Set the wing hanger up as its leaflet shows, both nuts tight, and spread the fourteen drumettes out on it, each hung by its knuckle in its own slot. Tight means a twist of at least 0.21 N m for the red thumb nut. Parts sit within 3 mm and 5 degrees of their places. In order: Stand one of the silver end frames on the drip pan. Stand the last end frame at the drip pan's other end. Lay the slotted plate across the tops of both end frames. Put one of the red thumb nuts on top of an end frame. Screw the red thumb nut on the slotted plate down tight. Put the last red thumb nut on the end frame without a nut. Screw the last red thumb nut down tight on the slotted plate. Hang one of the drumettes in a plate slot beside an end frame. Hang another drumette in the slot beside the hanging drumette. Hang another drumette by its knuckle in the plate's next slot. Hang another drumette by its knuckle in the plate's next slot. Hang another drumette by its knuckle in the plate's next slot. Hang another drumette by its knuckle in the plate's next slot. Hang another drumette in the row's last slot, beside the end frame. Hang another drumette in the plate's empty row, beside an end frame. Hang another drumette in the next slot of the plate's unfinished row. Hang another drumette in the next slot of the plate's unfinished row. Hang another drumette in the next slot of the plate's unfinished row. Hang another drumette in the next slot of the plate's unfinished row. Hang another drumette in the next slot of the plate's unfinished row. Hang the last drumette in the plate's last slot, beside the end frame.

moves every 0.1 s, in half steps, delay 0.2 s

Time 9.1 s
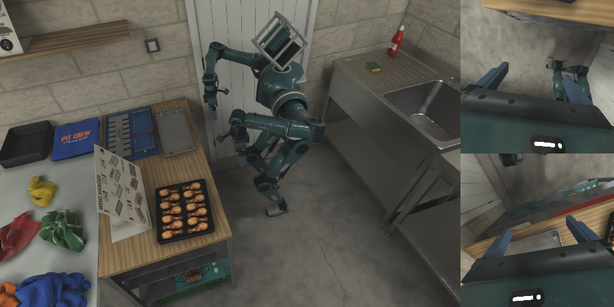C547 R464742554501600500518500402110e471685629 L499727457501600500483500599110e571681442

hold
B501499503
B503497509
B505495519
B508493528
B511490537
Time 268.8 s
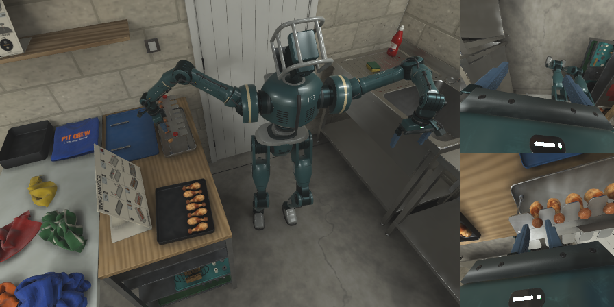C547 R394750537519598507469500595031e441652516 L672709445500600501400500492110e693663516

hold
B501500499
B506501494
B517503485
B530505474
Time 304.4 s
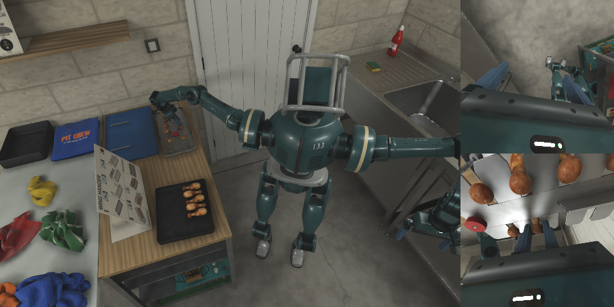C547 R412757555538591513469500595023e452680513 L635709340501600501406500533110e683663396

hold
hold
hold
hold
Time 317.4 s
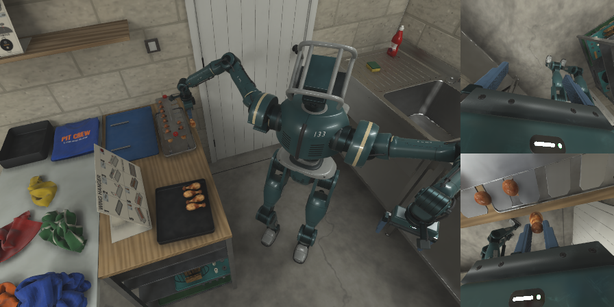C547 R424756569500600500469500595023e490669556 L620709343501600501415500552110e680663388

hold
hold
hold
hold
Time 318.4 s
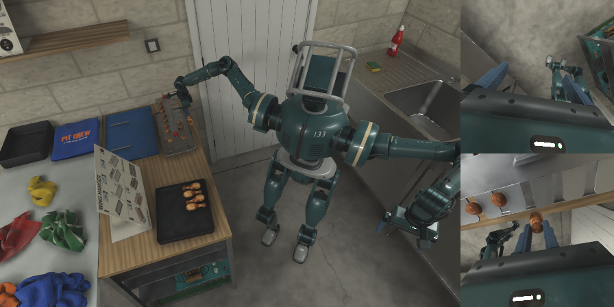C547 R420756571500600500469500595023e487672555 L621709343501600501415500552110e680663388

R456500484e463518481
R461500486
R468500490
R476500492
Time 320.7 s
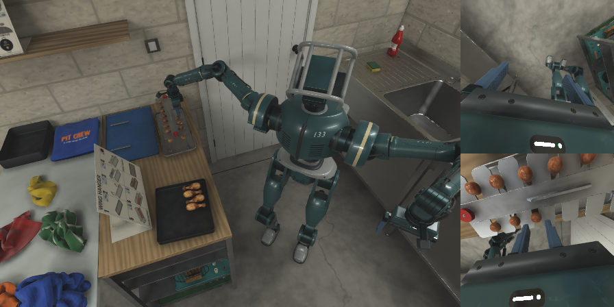C547 R409750568500600500469500595031e480674551 L620709343501600501415500552110e680663388

B500499499
B497495492
B491488479
B484480465
B479474456
B478472453
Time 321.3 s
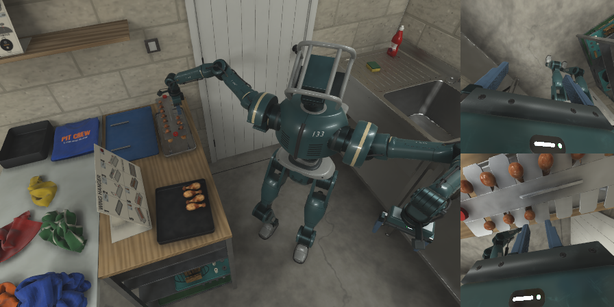C547 R412750578499600500473500596031e482674562 L614709345501600501417500556110e673663388

B480474455
B483478463
B489486476
B496495490
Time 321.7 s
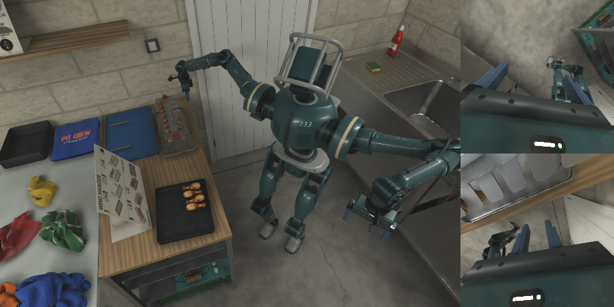C547 R423751614500600500486500599031e490674587 L592709356501600500425501567110e656663390

hold
hold
hold
hold
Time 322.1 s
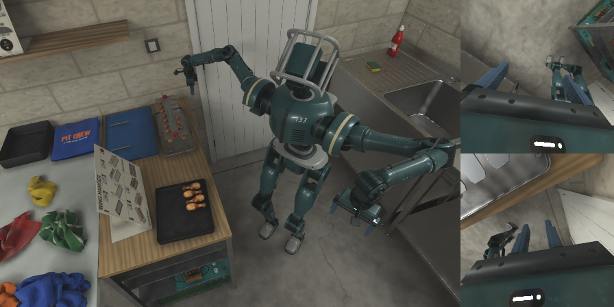C547 R426750620499600500489500599031e492674590 L587709358501600501427500569110e654663390

hold
hold
hold
hold
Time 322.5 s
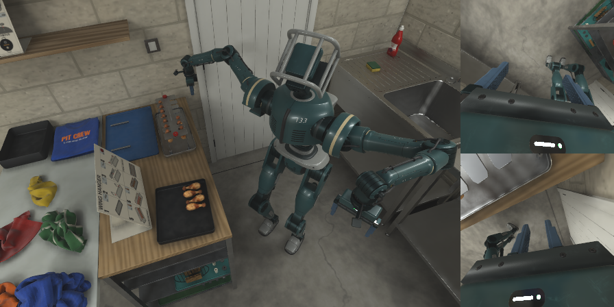C547 R426750621499600500489500599031e492674590 L587709358501600500427500569110e654663390

R502504481
R501506459
R504508437501498502500
R506512425
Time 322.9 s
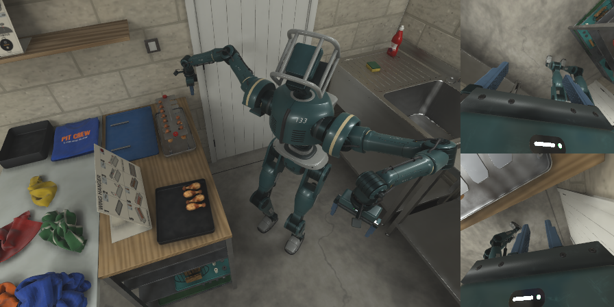C547 R426751618499600500489500599031e493672590 L587709358501600500427500569110e654663390

R505516405
R506518389498498501500
R508518379499496503500
R509518374e495482491
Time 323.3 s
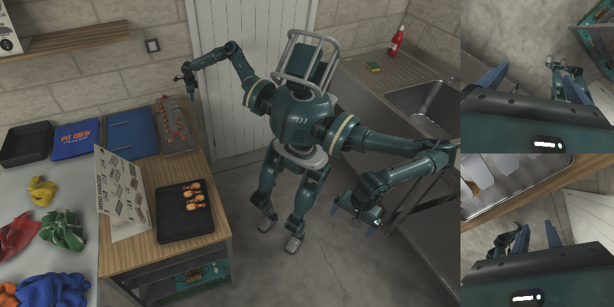C547 R427754600499600500488500599031e496666589 L587709358501600500427500569110e654663390

R511520368499498503500e486490489
R509522369499498503500e477492487
R512522370499498503500e467498483
R513520372499498503500e462506483
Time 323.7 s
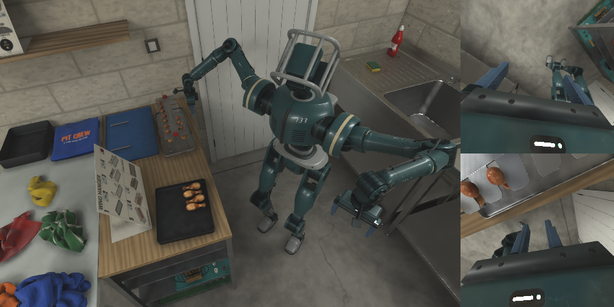C547 R430758572496600500486499599031e493662587 L587709358501600500427500569110e654663390

R512520370497498504500
R512520370497498504500
R513522372499498503500
R515522371500500504500
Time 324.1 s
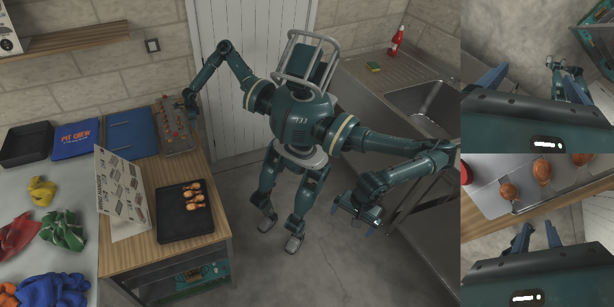C547 R433763544494600499484500599031e483666583 L587709358501600500427500569110e654663390

R515520371498500505500
R515520371498500505500
R515520371498498505500
R517522370
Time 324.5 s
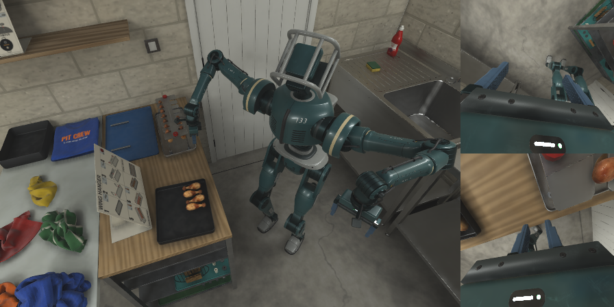C547 R436767517491600499483500599031e469682577 L587709358501600500427500569110e654663390

R517520372498500505500e447628424
R519520371498500505500e454616407
R521520370498498505500
R521522370498498505500
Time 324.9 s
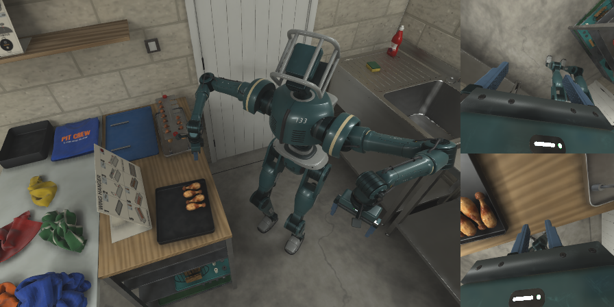C547 R440771489488599498482500598031e457708561 L587709358501600500427500569110e654663390

R521522370498498505500
R522520372498498505500
R522518381498498505500
R520518391498500505500
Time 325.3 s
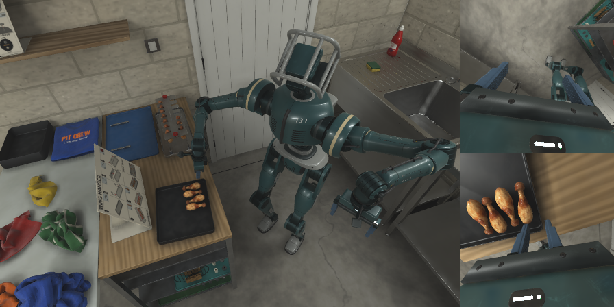C547 R444776461484599497481500598031e453726534 L587709358501600500427500569110e654663390

R519516405498500505500
R514512423
R511508443499498503500
R509508460
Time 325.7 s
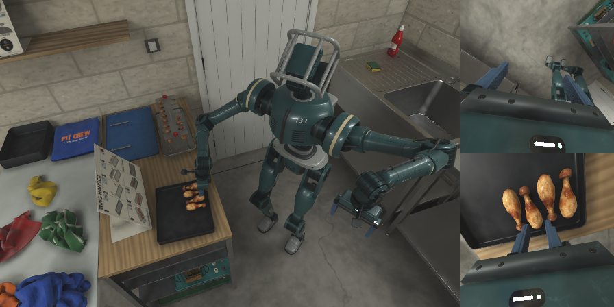C547 R448780439481598497481500598031e455731514 L587709358501600500427500569110e654663390

R504504478498500501500
hold
hold
hold
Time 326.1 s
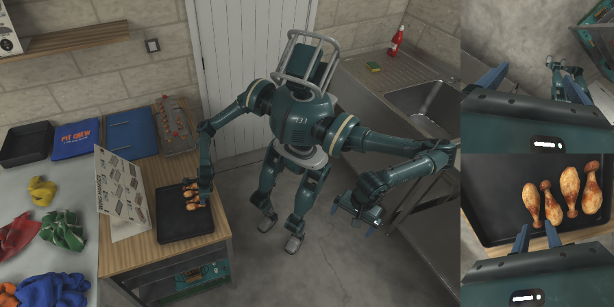C547 R449781431480598496480500598031e456732508 L587709358501600500427500569110e654663390

hold
hold
hold
R502518499
R505536497
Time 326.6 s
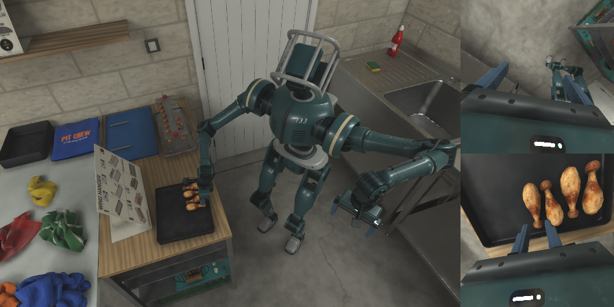C547 R449781431480598496480500598031e456732508 L587709358501600500427500569110e654663390

R505542497
R501536497
R502530499
R502522499
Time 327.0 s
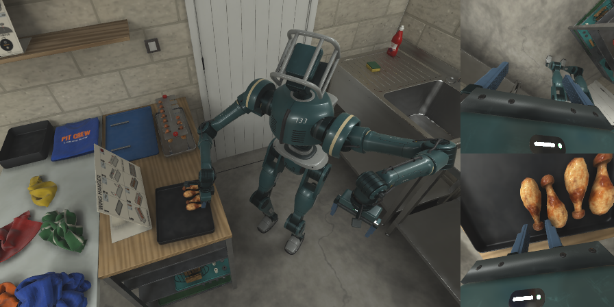C547 R450788431480598496480500598031e458734508 L587709358501600500427500569110e654663390

R500510500
hold
hold
R500500500
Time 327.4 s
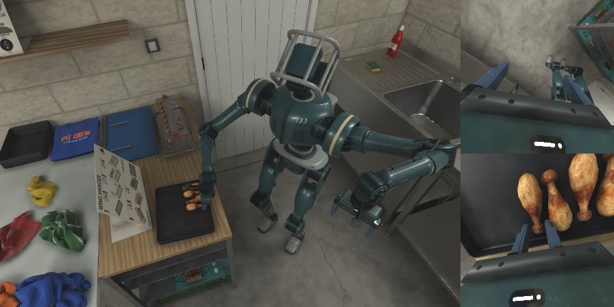C547 R450791431480598496480500598031e459735508 L587709358501600500427500569110e654663390

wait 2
R500500500500500500497
R500500500500500500496
hold
R500500500500500500497
hold
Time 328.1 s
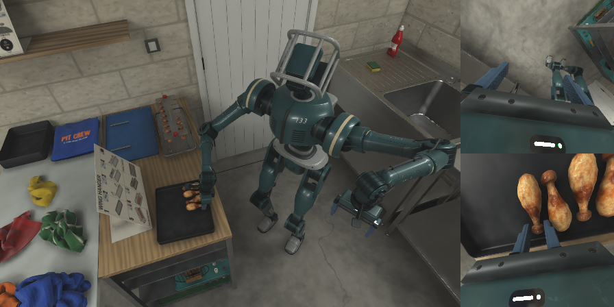C547 R450791431480598496480500598027e459735508 L587709358501600500427500569110e654663390

R500500500500500500497
hold
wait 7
R499482498
R496462500
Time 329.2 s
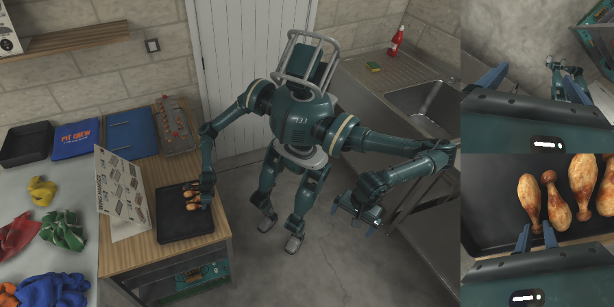C547 R450791431480598496480500598023e459735508 L587709358501600500427500569110e654663390

R490442498500500500496
R485430497500500500509
R473412496
R465404507
